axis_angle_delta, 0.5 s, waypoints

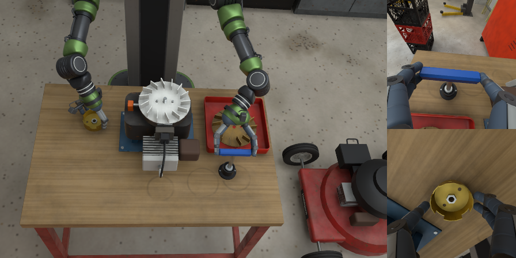R 447 -205 33, 0 0 -100, -67 -74 0, 83, tips 0 -51 145, 12 50 146, -12 49 146. L 633 276 145, 82 1 -57, 1 -100 0, 104, tips 0 59 145, 12 -61 147, -12 -62 147. Base. Camera 1284 -2 1319, -53 10 -84, 3 99 10

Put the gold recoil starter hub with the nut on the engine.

right position: 0.0 0.0 0.0; gripper: 5.6; thumb: 0.0 3.8 -0.7; index: 0.0 -3.1 -0.4; middle: 0.0 -3.1 -0.4
left position: 0.0 0.0 0.0; gripper: 8.9; thumb: 0.0 -3.2 -0.1; index: 0.0 2.7 0.1; middle: 0.0 2.9 0.1
base: 0.0 0.0 0.0
